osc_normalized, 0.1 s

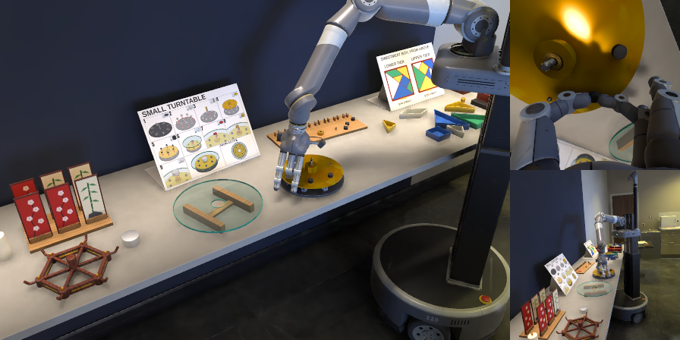R 566 431 53, 10 5 -99, -14 99 4, 10, tips 0 -19 158, 30 100 175, 0 15 159, -30 96 176. Base. Camera 79 1804 972, 35 -77 -53, -92 -40 -4

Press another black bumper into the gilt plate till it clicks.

[-0.004, 0.000, -0.022, 0.000, 0.000, 0.000, 1.00, 0.000, 0.000, 0.000, 0.000, 0.000, 0.000, 0.000, 0.000, 0.000, 0.000, 0.000, 0.000, 0.000, 0.000, 0.000]
